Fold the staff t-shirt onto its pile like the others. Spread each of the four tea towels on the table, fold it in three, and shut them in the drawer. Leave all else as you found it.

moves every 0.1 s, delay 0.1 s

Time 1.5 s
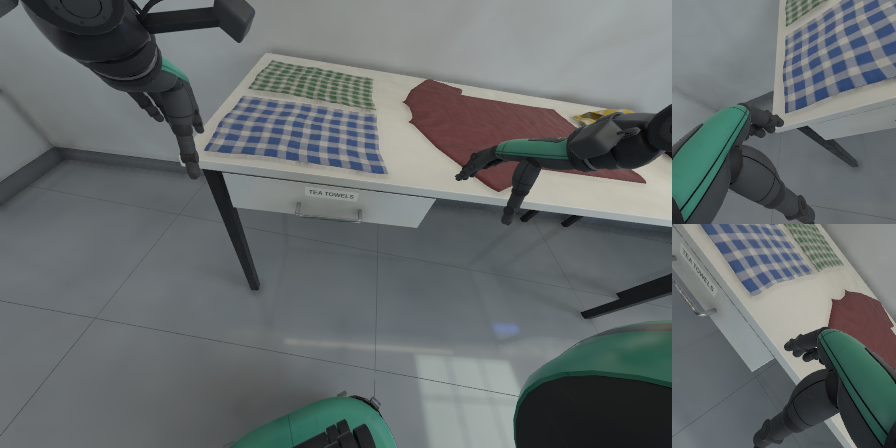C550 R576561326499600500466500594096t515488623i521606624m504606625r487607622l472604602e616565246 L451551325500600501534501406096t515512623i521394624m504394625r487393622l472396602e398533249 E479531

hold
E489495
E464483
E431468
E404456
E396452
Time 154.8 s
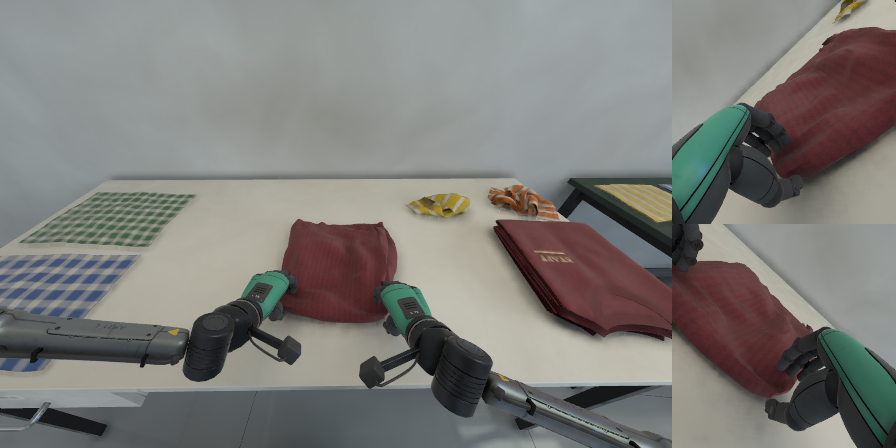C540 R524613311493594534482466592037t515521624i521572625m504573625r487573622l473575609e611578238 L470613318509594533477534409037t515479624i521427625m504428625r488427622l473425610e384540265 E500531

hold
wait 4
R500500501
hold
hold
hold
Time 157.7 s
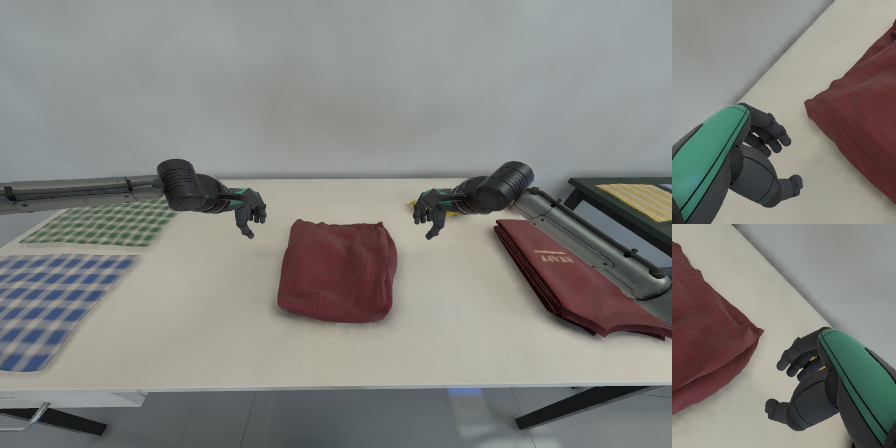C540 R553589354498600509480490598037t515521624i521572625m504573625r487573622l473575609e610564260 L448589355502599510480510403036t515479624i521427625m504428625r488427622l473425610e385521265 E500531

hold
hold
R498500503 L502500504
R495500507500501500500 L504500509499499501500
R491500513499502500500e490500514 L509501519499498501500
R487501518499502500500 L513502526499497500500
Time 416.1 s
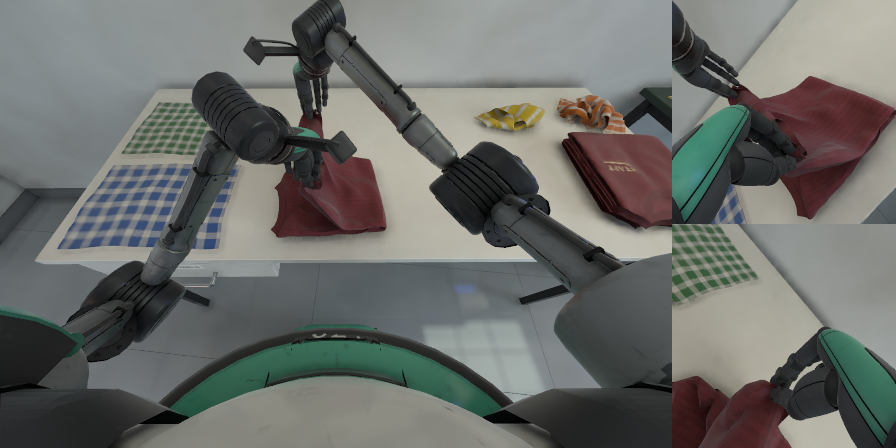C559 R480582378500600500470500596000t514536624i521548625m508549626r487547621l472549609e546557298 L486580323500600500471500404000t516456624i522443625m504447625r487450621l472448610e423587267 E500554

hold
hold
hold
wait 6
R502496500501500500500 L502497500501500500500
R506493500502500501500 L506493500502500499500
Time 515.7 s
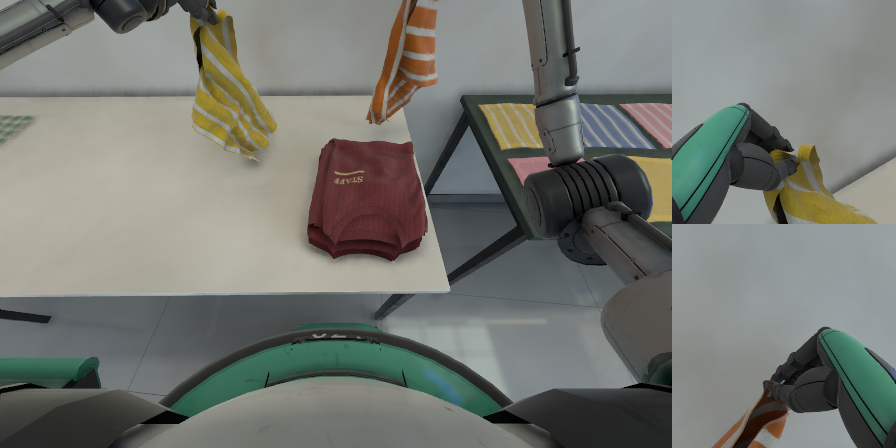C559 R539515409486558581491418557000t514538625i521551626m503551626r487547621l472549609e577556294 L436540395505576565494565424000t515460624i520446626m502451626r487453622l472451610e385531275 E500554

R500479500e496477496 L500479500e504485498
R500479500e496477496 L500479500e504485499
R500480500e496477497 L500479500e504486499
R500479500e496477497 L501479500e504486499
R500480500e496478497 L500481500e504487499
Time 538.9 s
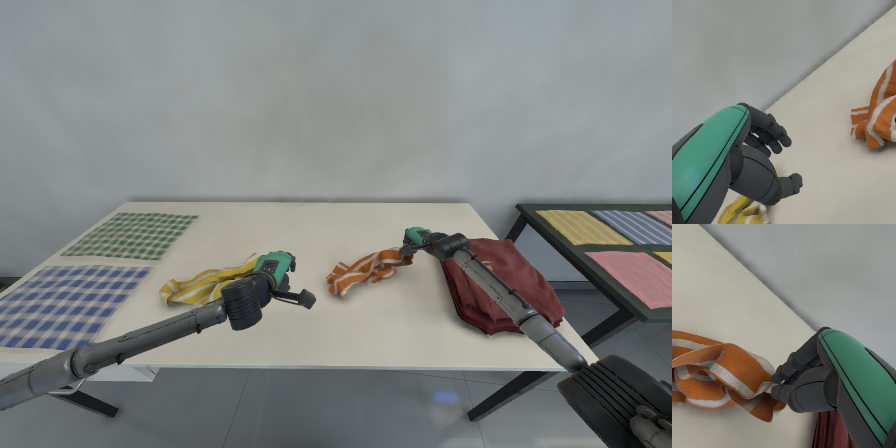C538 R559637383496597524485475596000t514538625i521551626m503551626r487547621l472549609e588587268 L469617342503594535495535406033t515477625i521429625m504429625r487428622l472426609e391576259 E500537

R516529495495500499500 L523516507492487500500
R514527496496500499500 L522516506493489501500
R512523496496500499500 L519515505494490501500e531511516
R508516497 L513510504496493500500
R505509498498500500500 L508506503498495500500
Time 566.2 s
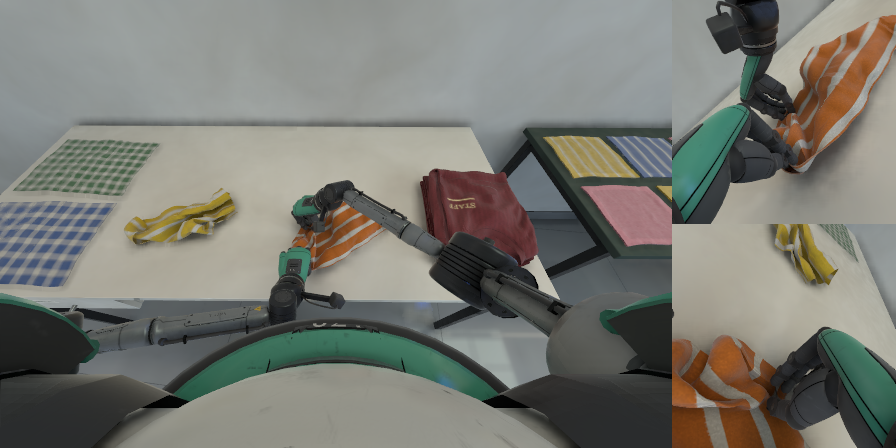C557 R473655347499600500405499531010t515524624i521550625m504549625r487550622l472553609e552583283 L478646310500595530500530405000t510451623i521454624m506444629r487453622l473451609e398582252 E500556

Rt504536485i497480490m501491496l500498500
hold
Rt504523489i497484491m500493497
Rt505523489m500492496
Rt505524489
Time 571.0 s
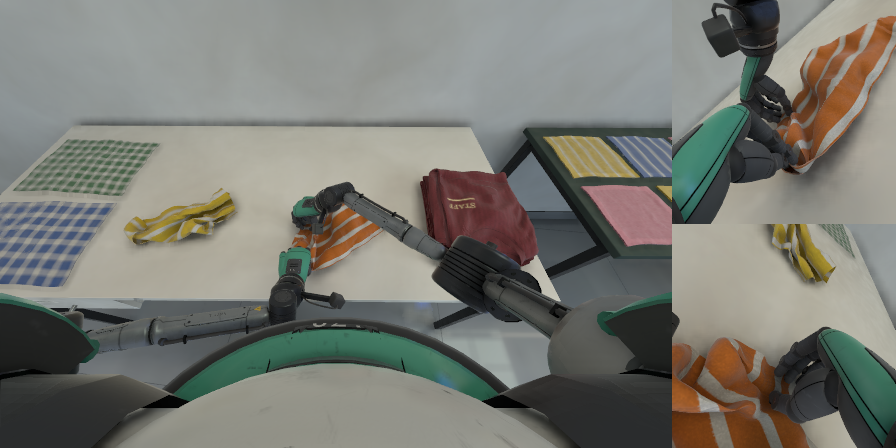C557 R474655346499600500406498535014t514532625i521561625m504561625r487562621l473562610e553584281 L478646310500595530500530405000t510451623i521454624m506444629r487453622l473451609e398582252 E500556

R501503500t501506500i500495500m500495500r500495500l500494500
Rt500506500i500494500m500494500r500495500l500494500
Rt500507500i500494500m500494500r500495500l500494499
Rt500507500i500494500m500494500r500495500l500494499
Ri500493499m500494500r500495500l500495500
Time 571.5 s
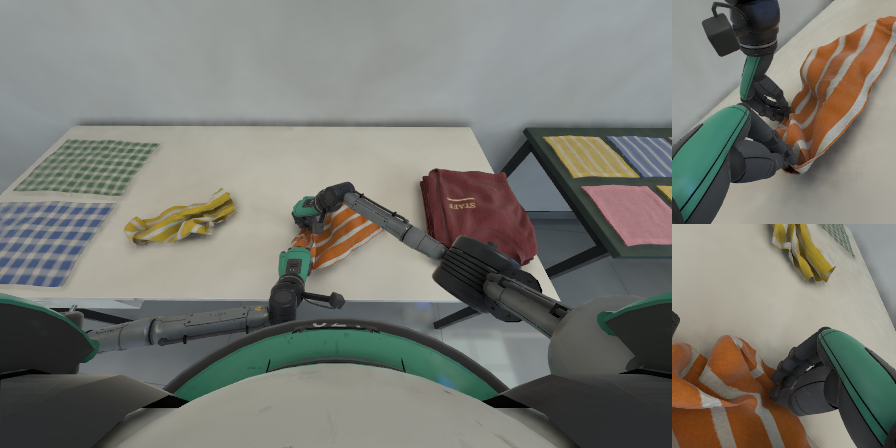C557 R474655346499600500406498535002t515537625i521555626m504554626r487555622l472554609e553584281 L478646310500595530500530405000t510451623i521454624m506444629r487453622l473451609e398582252 E500556

Rt501505498i500495498m500498499r500494500
Rt501511496i500495498m500497498r500495500
Rt501515495i499495498m500496498
Rt501515495i499494498r500498500
hold
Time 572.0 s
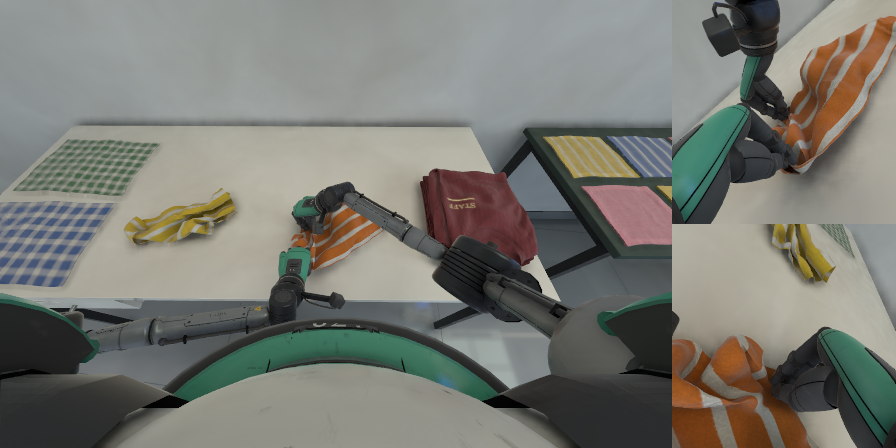C557 R474655346498600501406498534000t515541625i521549625m504551626r487548622l472549609e553584281 L478646310500595530500530405000t510451623i521454624m506444629r487453622l473451609e398582252 E500556

Rt501513496
hold
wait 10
R500500500
R499497501
R498492502
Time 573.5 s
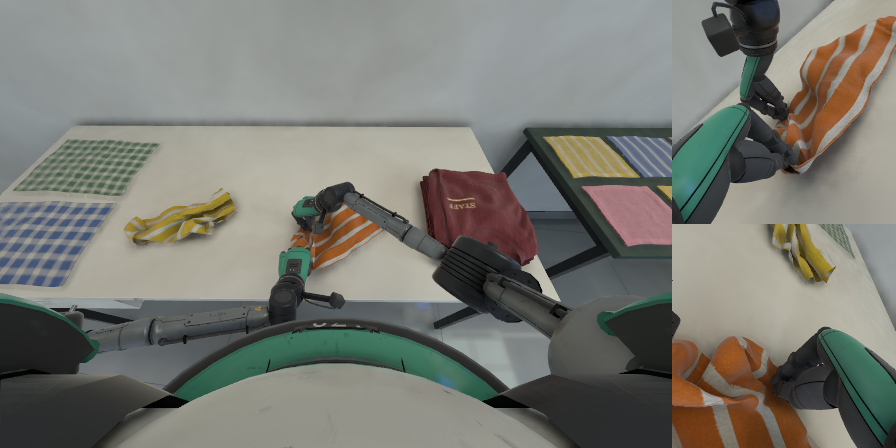C557 R474655346498600500406498534000t514543625i521550626m503551626r487547622l472549609e553584281 L478646310500595530500530405000t510451623i521454624m506444629r487453622l473451609e398582252 E500556

R497487503
R497484506
R497483508
R497484510
R498486511t502501499i500499499m500500499r500504500l500502500
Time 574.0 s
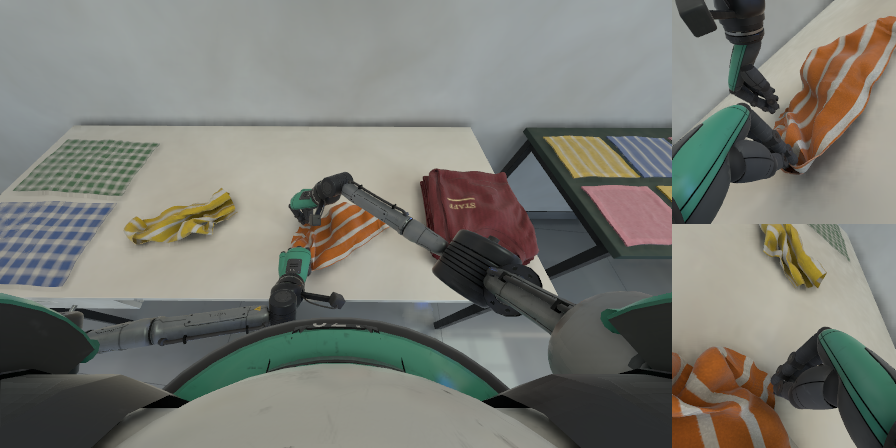C557 R472647349498600500406498534000t513543625i521551626m504550626r487547622l472549609e553582284 L478646310500595530500530405000t510451623i521454624m506444629r487453622l473451609e398582252 E500556

R499490509l500504500
R499494506t502503499i500498499
R499497503t502507498i500496499m501499499
Rt501505499
Ri499496499m500499500
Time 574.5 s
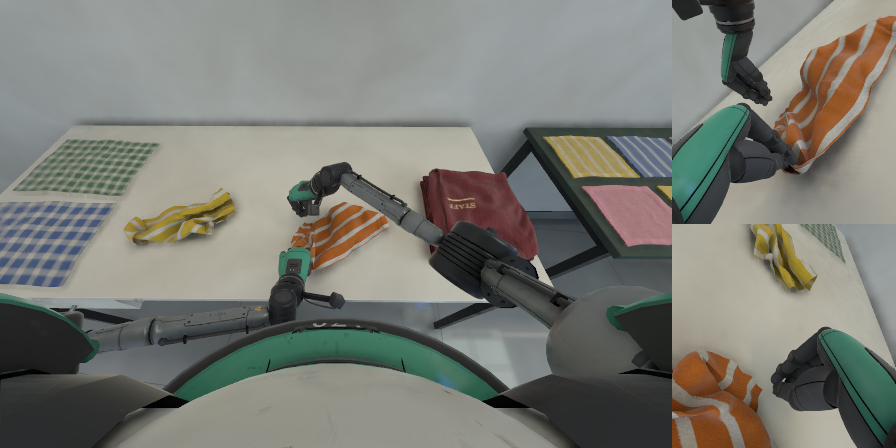C557 R472644352499600500406499534000t514543624i522552626m504551625r487551622l472553609e551580285 L478646310500595530500530405000t510451623i521454624m506444629r487453622l473451609e398582252 E500556

Ri499497499
Rt501503499
R499501499501500501500t501498500i500503500m500504500r500505500l500504500
R497502499501500502500t501488500i500511501m500514502r500507500l500508500
R494505498501500504500t501483500i500517501m500517500r500518500l500513500
R492507497502500506500t501485500i500514500m500514500r500514500l500514500
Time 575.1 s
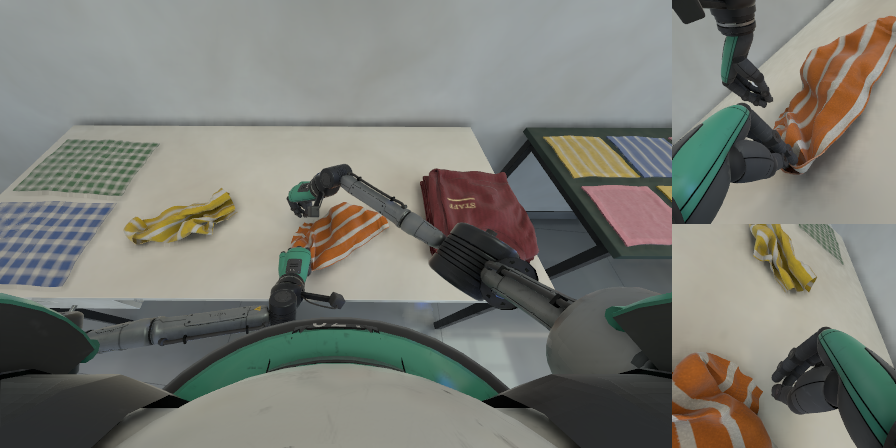C557 R470645352496600501406495534013t515533625i521561627m504562627r487559622l472561610e551581285 L478646310500595530500530405000t510451623i521454624m506444629r487453622l473451609e398582252 E500556

R492509496503500508500t500491500i500508499m500507499r500511500
R494511496503500508500l501506500
R496512496503500507500
R498513496502500506500
R500512497502500504500
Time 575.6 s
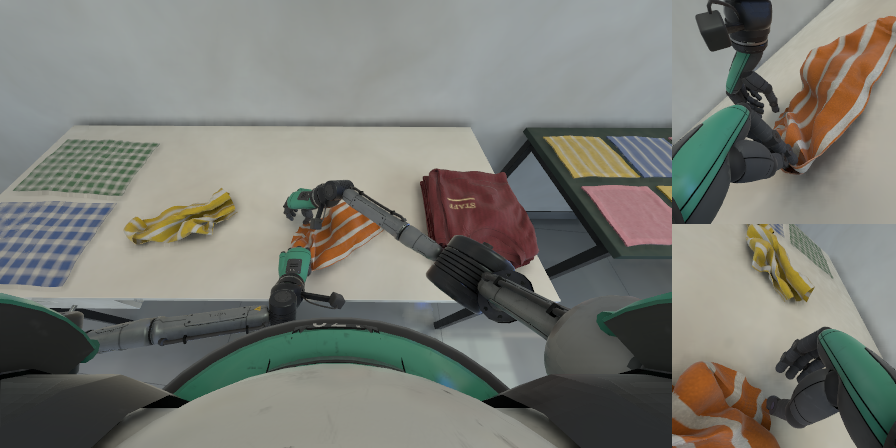C557 R467650350484599506407483534030t515525625i521569626m504569626r487570622l473572610e551584281 L478646310500595530500530405000t510451623i521454624m506444629r487453622l473451609e398582252 E500556

R501512497501500502500
R500508498
R499505499
hold
R500503500
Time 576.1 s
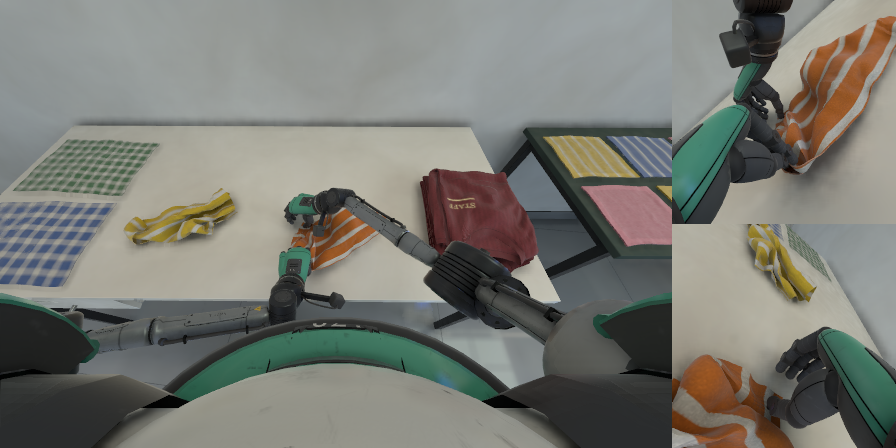C557 R467654349482598507408480534029t514525624i521569626m504569626r487570622l473572610e550585280 L478646310500595530500530405000t510451623i521454624m506444629r487453622l473451609e398582253 E500556

Rt501499500
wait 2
R501503501500501501500
R502503504500502501500
R504503510500505500500
R505503515500507500500
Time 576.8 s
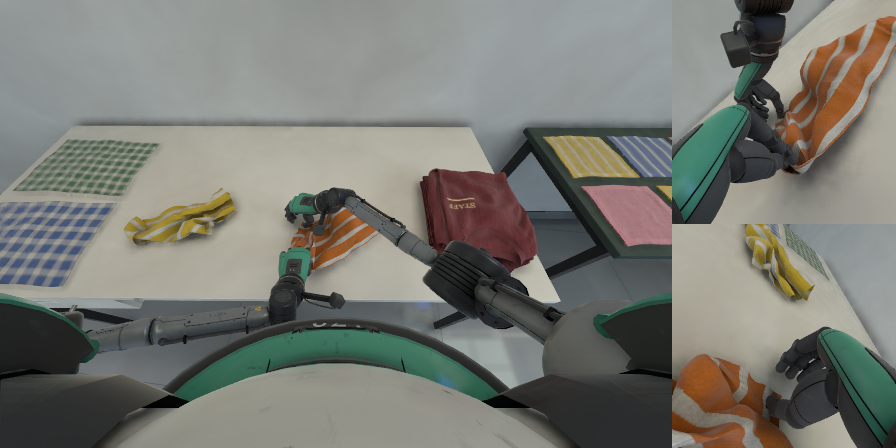C557 R467654351481598507409480537029t517526624i521569626m504569626r487570622l473572610e549585280 L478646311500595530500530405000t510451623i521454624m506444629r487453622l473451609e398582253 E500556

R507503520500509500500
R508502522500510500500t498497501
R508502523500510500500
R508502523500511500500t497496501e493490510
R508503524500511500500t496496500e494487512
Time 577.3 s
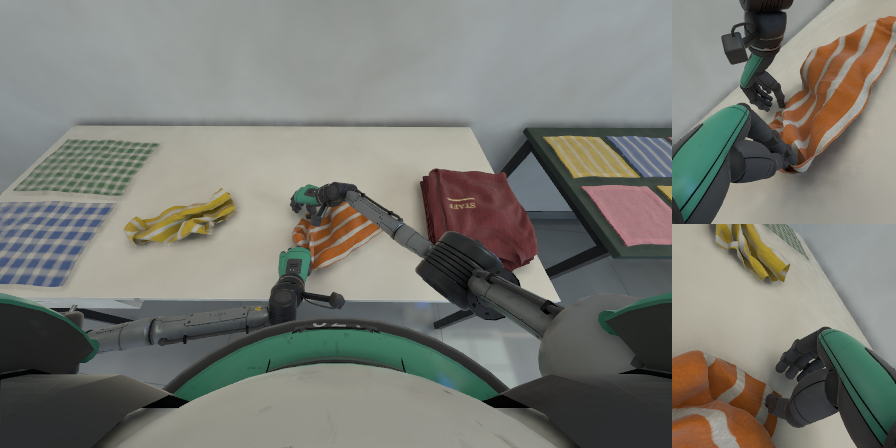C557 R470654362483598510417480552028t517526624i521569626m504569626r487570622l473572610e545581283 L478646310500595530500530405000t510451623i521454624m506444629r487453622l473451609e398582253 E500556

R508503523501511500500t496496500e492486512
R508503521501510500500t496496500e490487510
R508503518500508499500e489487509
R505503513500506499500e490491507
R504503509501504500500e493494504
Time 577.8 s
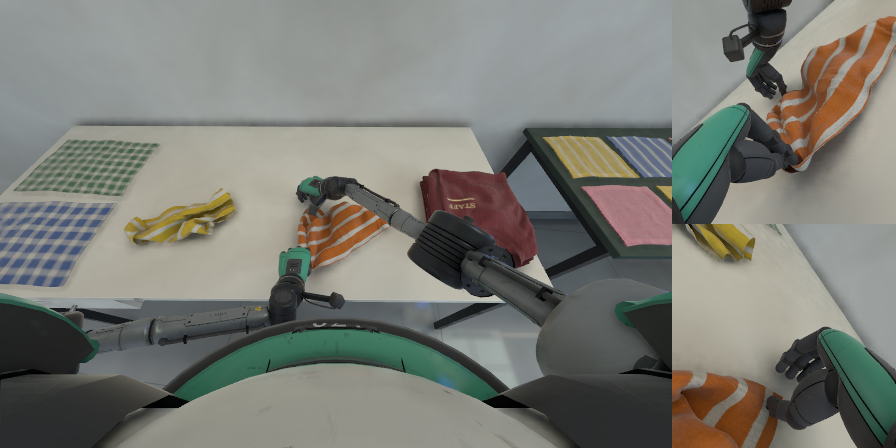C557 R473654371485598512425481563030t515524624i521569626m504569626r487570622l473572610e542576288 L478646311500595530500530405000t510451623i521454624m506444629r487453622l473451609e398582253 E500556

R503503505501502500500e497497501
Re499499500
R502503500
hold
hold
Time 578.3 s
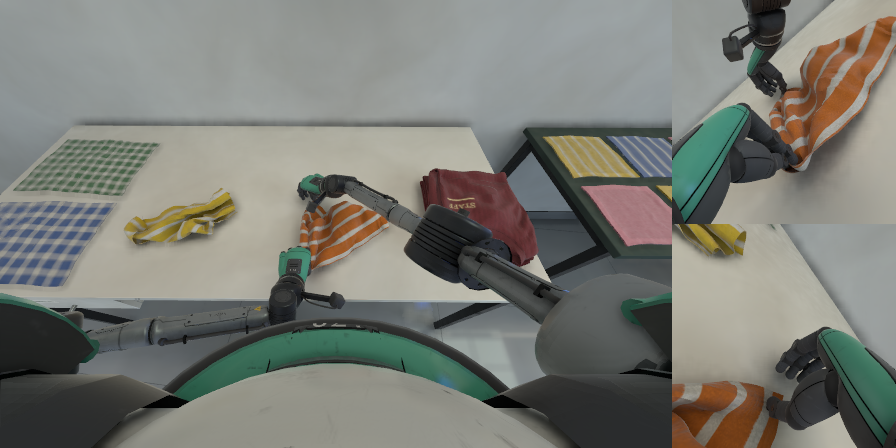C557 R474654373485598513427480565030t515524624i521569626m504569626r487570622l473572610e540574290 L478646310500595530500530405000t510451623i521454624m506444629r487453622l473451609e398582253 E500556

R502500500t497495501i500503500m500503500r500503500l500503500
R502497499499500499500t497494501
R503494498
R504492497498500498500t500496500e517497505
R505494494497500496500t502501500
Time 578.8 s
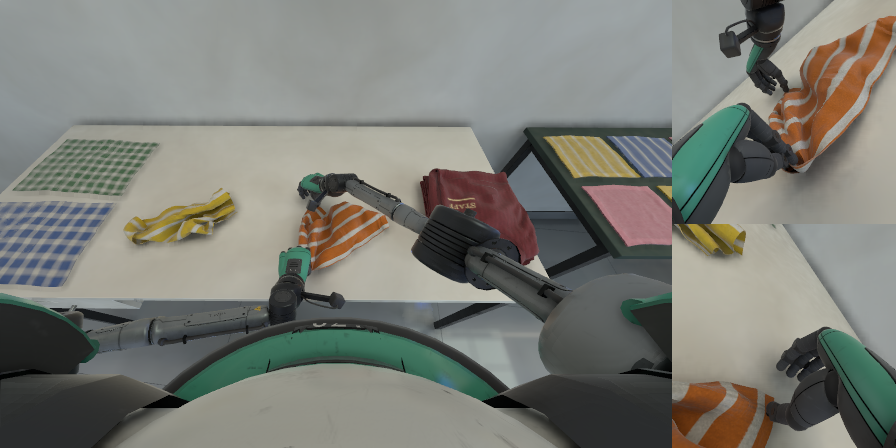C557 R475652372487598511426482565039t512518625i521572626m504572626r487573622l473575610e545574290 L478646310500595530500530405000t510451623i521454624m506444629r487453622l473451609e398582252 E500556

R506496493496500495500t503503500
R509500490495500495500
R511500489495500495500
R512501487495500495500
R512501487496500496500
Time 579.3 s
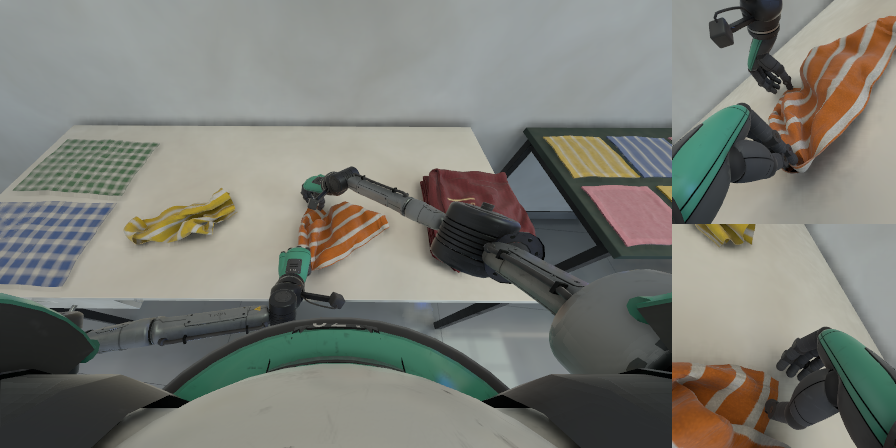C557 R479652368495600505425493566036t515521625i521572626m504572626r487573622l473575610e551573291 L478646310500595530500530405000t510451623i521454624m506444629r487453622l473451609e398582252 E500556

R509501489497500497500
R507501493498500498500
hold
hold
hold
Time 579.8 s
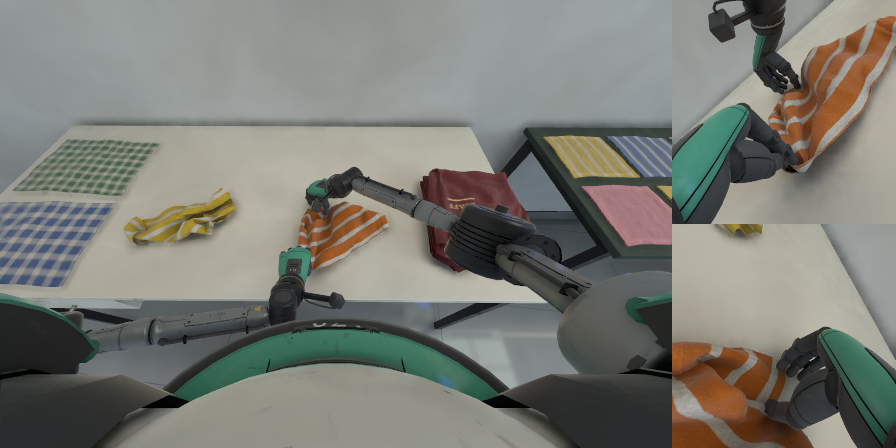C557 R483652364499600501425498566036t515521625i521572626m504572626r487573622l473575610e556574291 L478646310500595530500530405000t510451623i521454624m506444629r487453622l473451609e398582252 E500556

R497500499
R495500498
R493501498
R492503498
R493505498
R496507499
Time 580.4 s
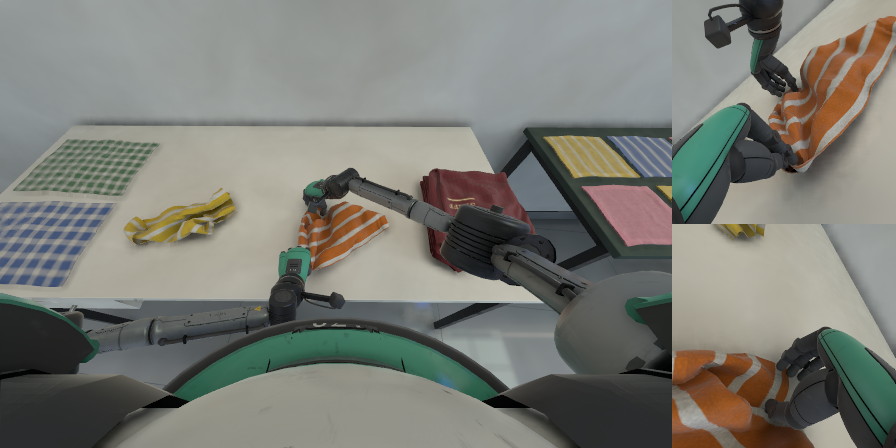C557 R480653363499600501425498566036t515521625i521572626m504572626r487573622l473575610e554574291 L478646310500595530500530405000t510451623i521454624m506444629r487453622l473451609e398582252 E500556

R499507499
R500505500
R501503500
Rt500501499
hold
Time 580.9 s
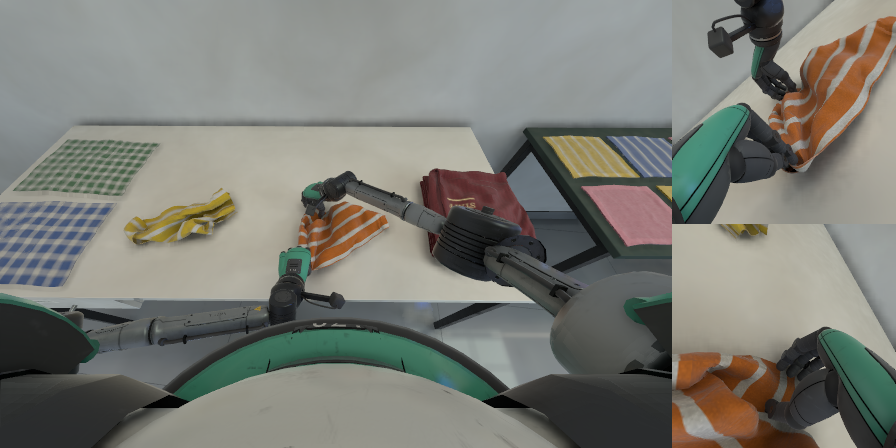C557 R479655363499600501425498566036t515521625i521572626m504572626r487573622l473575610e551575291 L478646310500595530500530405000t510451623i521454624m506444629r487453622l473451609e398582253 E500556

hold
Rt500503500i500496500m500497500r500497500l500499500
Rt500505500i500494500m500495500r500494500l500497500
Ri500494500m500495500
Rt500505500i500493500m500494500r500494500l500497500
Rt500504500i500493500m500495500r500494500l500496500
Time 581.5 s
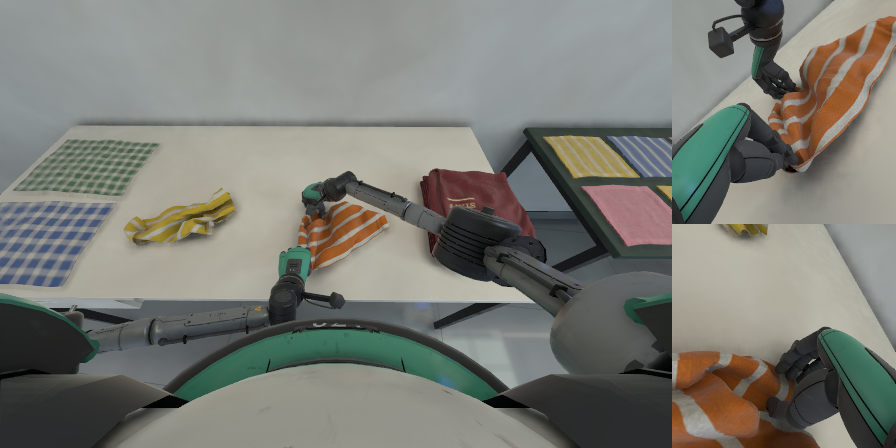C557 R479655363498600501425498566027t515524624i521566626m504566625r487567622l473572610e551575290 L478646310500595530500530405000t510451623i521454624m506444629r487453622l473451609e398582252 E500556

Rt500504500i500493500m500494500r500494500l500495500
Rt500505500i500493499m500494500r500494500l500495500
Rt500505500i500493499m500494500r500494500l500494500
Rt500505500i500493500m500494500r500494500l500494500
Rt500506500i500495500m500494500r500494500l500494500
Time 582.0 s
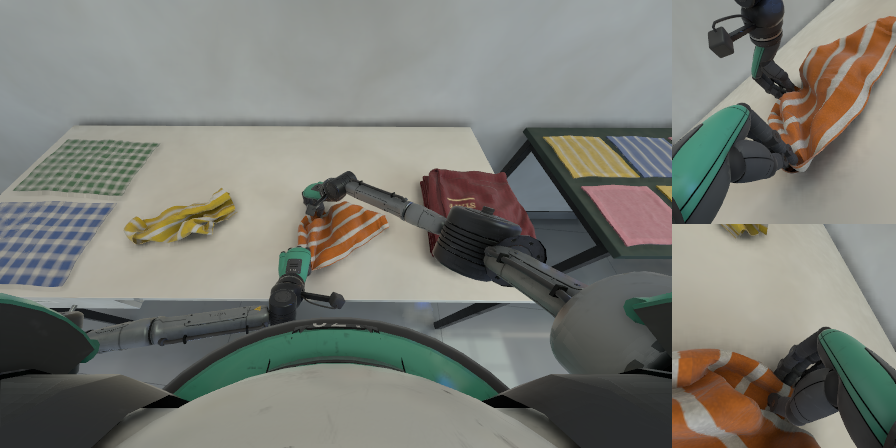C557 R479655363499600501425498566012t515529625i521556626m504557626r487557622l473563610e551575290 L478646310500595530500530405000t510451623i521454624m506444629r487453622l473451609e398582253 E500556

Rt500506500i500494500m500494500r500494500l500494500
Rt500507500i500493499m500494500r500494500l500494500
Rt500503499i500493498m500494499r500494500l500494499
Rt501510497m501497498l500492499
Rt502524492i499490496m501494497l500493500
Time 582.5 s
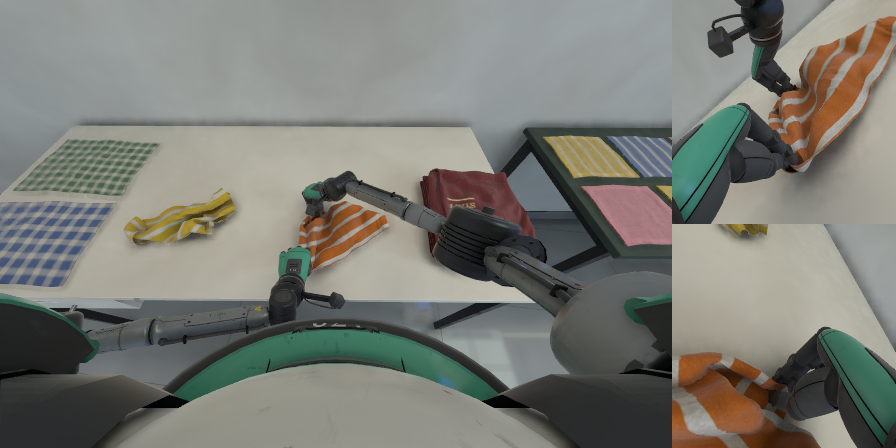C557 R479655363499600501425498566001t515532625i521546624m504549625r487548622l472553609e551575290 L478646310500595530500530405000t510451623i521454624m506444629r487453622l473451609e398582252 E500556

Rt504536485i498486493m501492496
Rt504539482i497483491m501491495
hold
Rm501491495
hold
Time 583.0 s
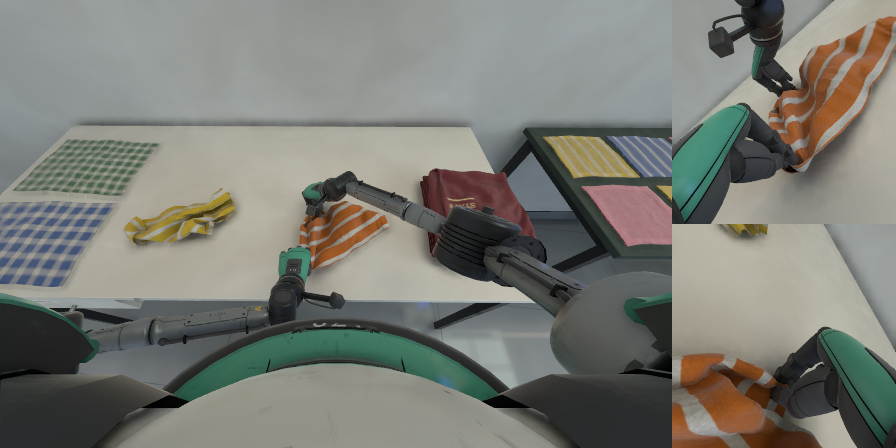C557 R479655363498600501425498566000t515536624i522548625m506549625r487548622l472549609e551575290 L478646310500595530500530405000t510451623i521454624m506444629r487453622l473451609e398582252 E500556

hold
R500499500501500500500 L500498500499499500500
R501494500502500502500 L501496501
R501485502503500504500 L501492501497497500500
R502476503505500506500 L502488501496496500500
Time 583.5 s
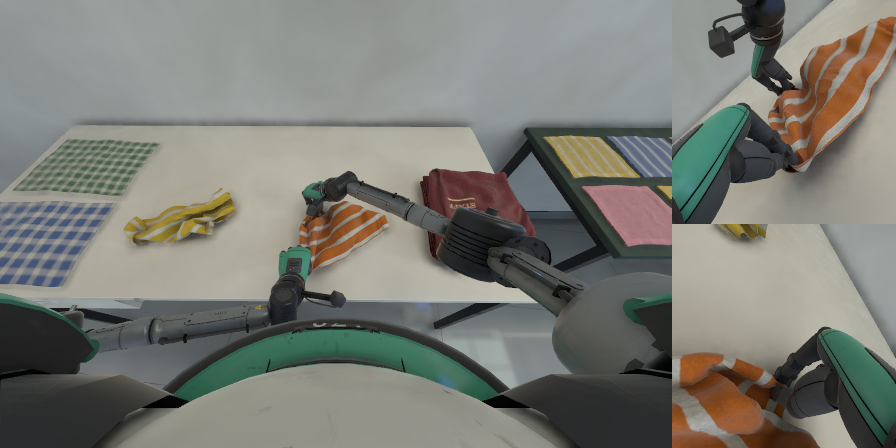C557 R479652363496600503425495566000t516536624i522548625m508549625r487548622l472549609e555575290 L478645310499596528502528404000t510451623i521454624m506444629r487453622l473451609e398582252 E500556

R502468504507500507500 L502484501495495500500
R504466503507500508500 L502480502495495500500
R505465504506500507500e526495499 L501478502
R507467505504501505500 L500476503
R512469505503501504500 L499473503502501500500
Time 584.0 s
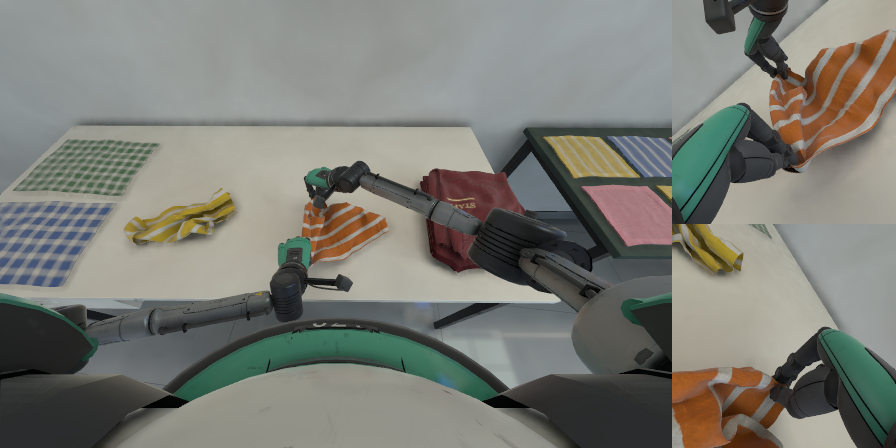C557 R481637365485598513427480565000t516536624i522548625m508549625r487548622l472549609e566575289 L478636311498598522507522403000t510451623i521454624m506444629r487453622l473451609e399583254 E500556

R518470505503502503500 L499471503503503500500
R524471505503502503500 L499469503504504500500e491489506
R526471504502502503500 L498469504504504500500
R527471504502502503500 L498469505504504500500
R526471503502503503500 L498469506504504500500
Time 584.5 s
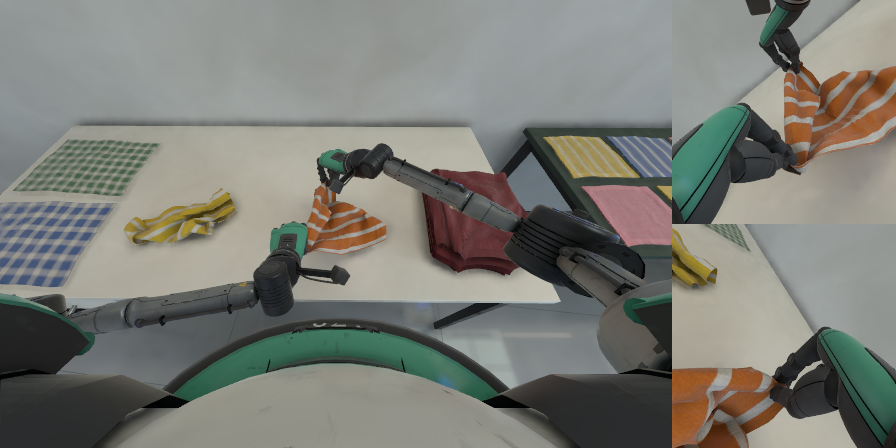C557 R492621369480596519431472567000t516536624i522548625m508549625r487547622l472549609e581570287 L478620313500596528502528404000t510451623i521454624m506444629r487453622l473451609e394577256 E500556

R524471502503505503500 L498469508504505500500
R523471501503508502500 L497470510504506500500
R523471501503509502500 L496471513504507500500
R524471501503510502500 L495471514504507499500
R524471501503510503500 L495471517505507499500e486479506
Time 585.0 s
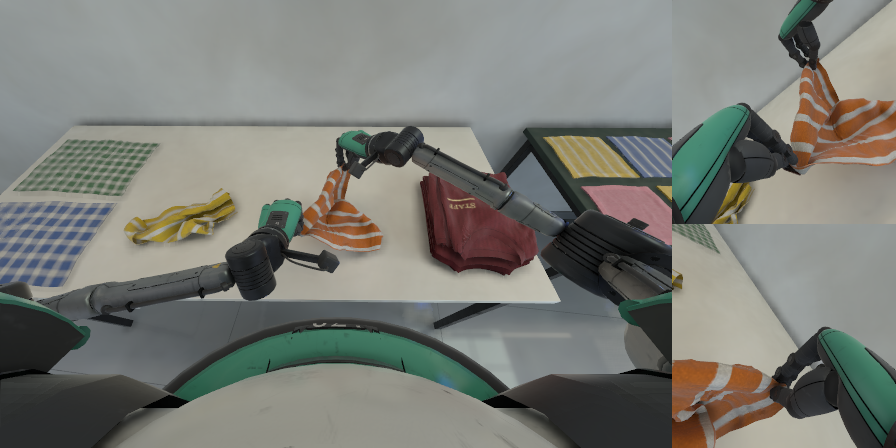C557 R505606370479594527442465573000t516536624i522548625m508549625r487547622l472549609e592569281 L476604319503594534492535407000t510451623i521454624m506444629r487453622l473451609e389570258 E500556

R523471501504510503500 L495471519505507499500e487478506
R523472501504509502500 L496471520504507500500
R522471500503509502500 L496470520504507499500
R521472500503510502500 L497471520504507499500
R519472499504510502500 L497472521505507499500
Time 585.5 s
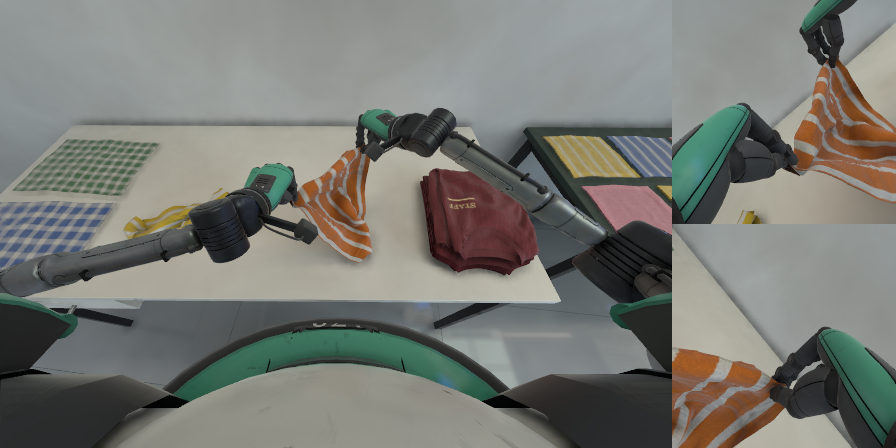C557 R517591371480591537457458580000t516536624i522548625m508549625r487547622l472549609e599567276 L474589329509591541481542411000t510451623i521455624m506444629r487453622l473451609e383560261 E500556

R518472499505509502500e511494493 L499472522505507499500
R517472498505509502500 L499472522505507498500
R517473497505509502500 L500472523505508498500
R516474496505508502500 L499473525506508498500
R515473495506508501500 L499473526506507497500
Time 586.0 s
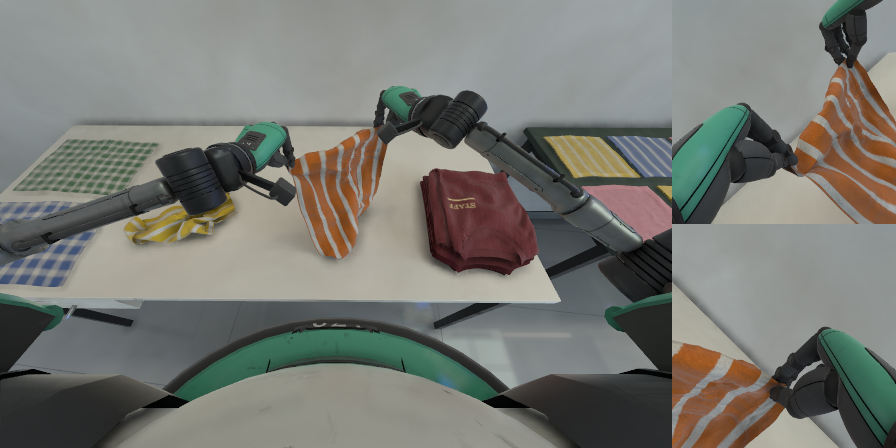C557 R525578370483587546470451582000t516536624i522548625m508549625r487547622l472549609e603565273 L474576340516587546471549417000t510450623i521455624m506444629r487453622l473451609e381554262 E500556

R514473494506509501500 L500473525506507497500
R513473493505509502500 L500473525506507497500
R512473493505509502500 L500473525506507498500
R512472492506508501500 L500472524505507498500e500488508
R511473491506508501500 L500472521505507497500
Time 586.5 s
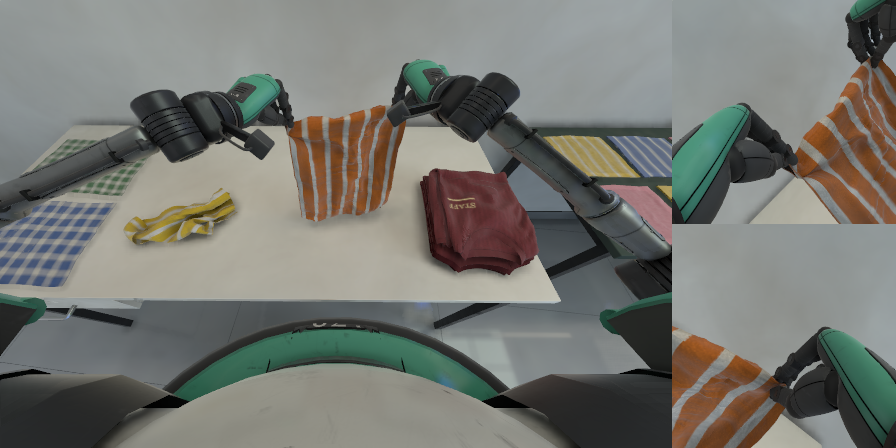C557 R533562367489581558485441580000t516536624i522548625m508549625r487547622l472549609e606564270 L475561354526581552463558428000t510450623i521455624m506444629r487453622l473451609e381549266 E500556

R509474488505507501500 L500473518505506497500
R506478486504505501500 L500477514505505498500
R504482489503503500500 L500482510504503498500
R502489493502502500500 L500489506502502499500
R501494497 L500494503
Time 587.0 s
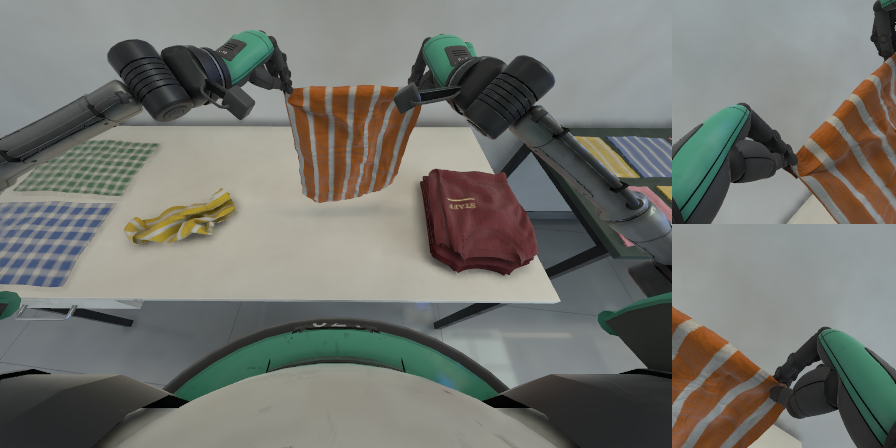C557 R536553362493577563492436577000t516536624i522548625m508549625r487547622l472549609e608563269 L475551361533577555460564435000t510450623i521455624m506444629r487453622l473451609e382546268 E500556

hold
hold
hold
E500492
E500473
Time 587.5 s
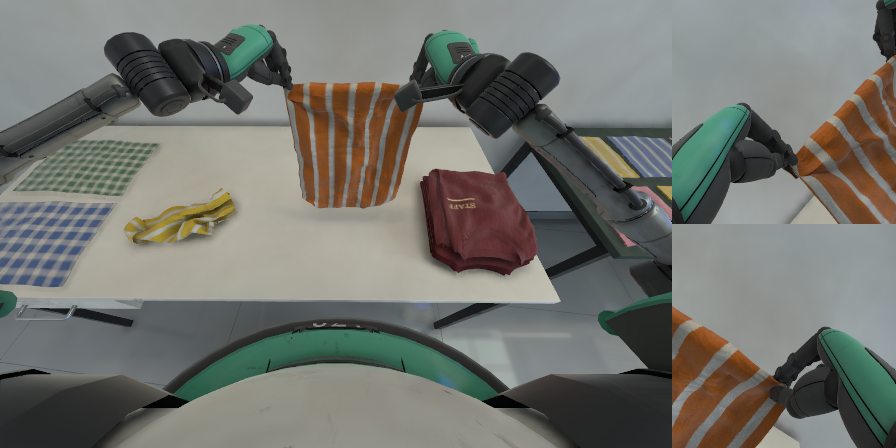C557 R536552362493577564492436576000t516536624i522548625m508549625r487547622l472549609e608563268 L475550361533576555460564435000t510450623i521455624m506444629r487453622l473451609e382545269 E500556

E500452
E500444
E500457
hold
hold
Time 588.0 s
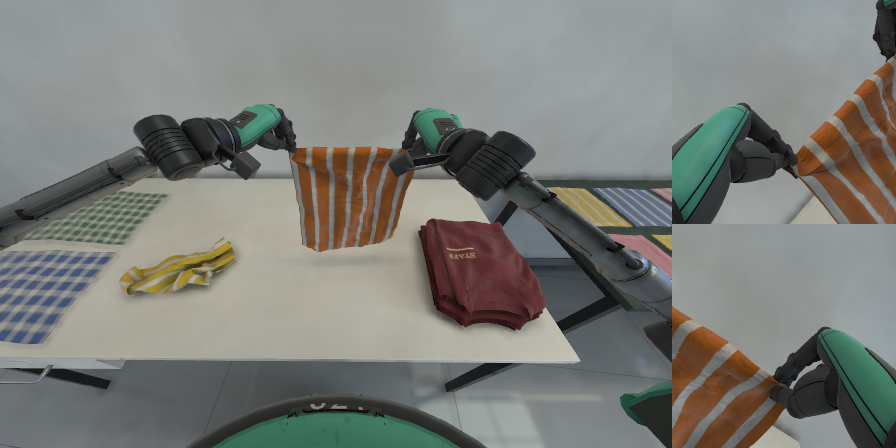C544 R536556358493577564492436576000t516536624i522548625m508549625r487547622l472549609e608568265 L475554358533576555460564435000t510450623i521455624m506444629r487453622l473451609e382550265 E500544

hold
L500500500
hold
hold
hold
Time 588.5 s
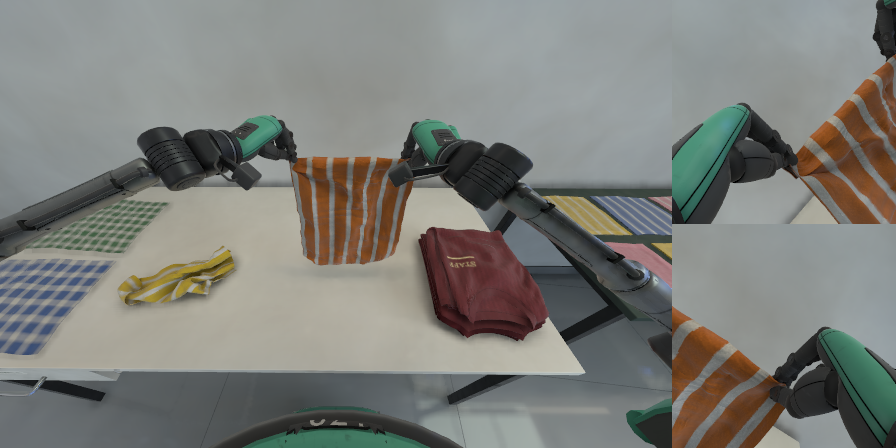C544 R536556358493577564492436576000t516536624i522548625m508549625r487547622l472549609e608568265 L475555358533576555460564435000t510450623i521455624m506444629r487453622l473451609e382550265 E500543

B496500500
B486499500
R500499498 B473497500
B459495501
B448494501
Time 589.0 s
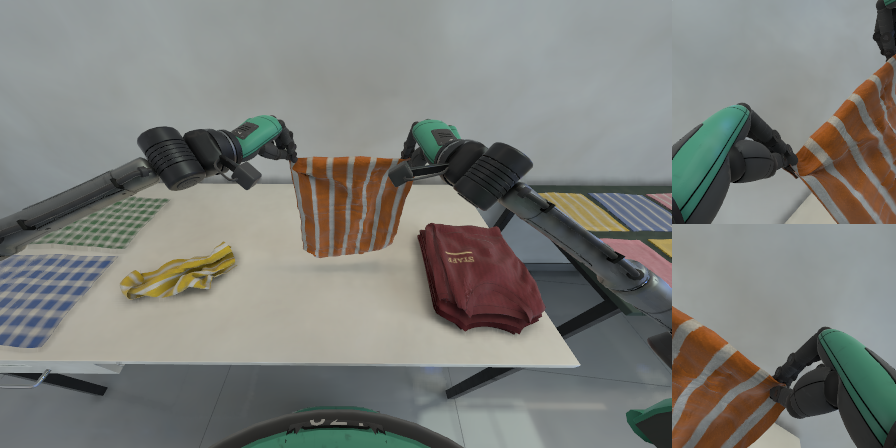C544 R536557358493577563492436577000t516536624i522548625m508549625r487547622l472549609e608568263 L475556357533577555460564435000t510450623i521455624m506444629r487453622l473451609e382550263 E500543

B439494501
B435493501
B435493501
B438493501
B443494501
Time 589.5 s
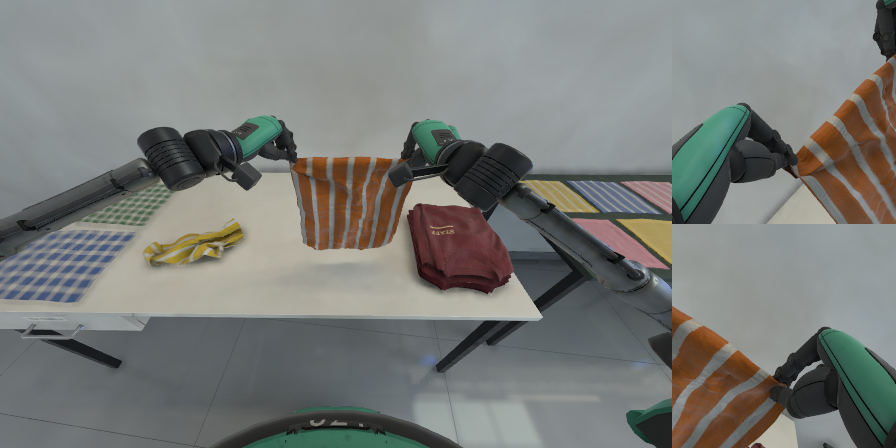C544 R536556358493576564492436576000t516536624i522548625m508549625r487547622l472549609e608568266 L475555358533576555460565435000t510450623i521455624m506444629r487453622l473451609e382550266 E500543

B451495501
B462496501
B475497500
B489499500
hold
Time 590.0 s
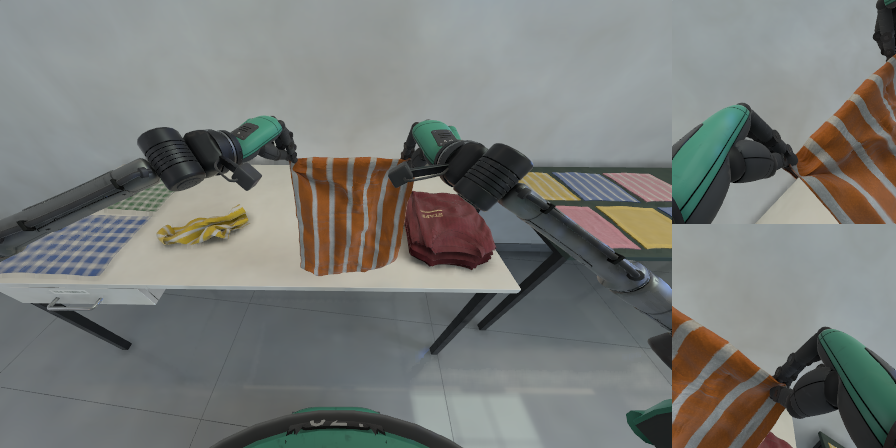C544 R536556358493576564492435576000t516536624i522548625m508549625r487547622l472549609e608568268 L475554358533576556460565435000t510450623i521455624m506444629r487453622l473451609e382550268 E500543

hold
hold
hold
hold
hold
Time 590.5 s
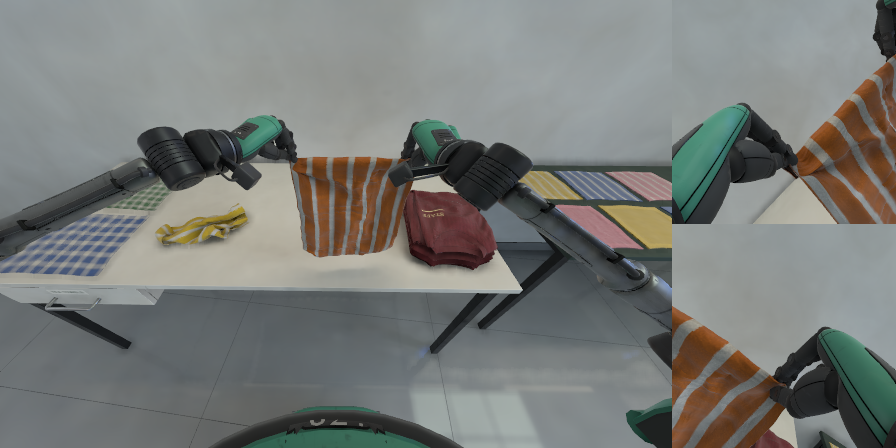C544 R536557358493577564492436576000t516536624i522548625m508549625r487547622l472549609e608568265 L475555358533577555460564435000t510450623i521455624m506444629r487453622l473451609e382550265 E500543

hold
hold
hold
hold
R500501499e497506500 L500501499e501505500
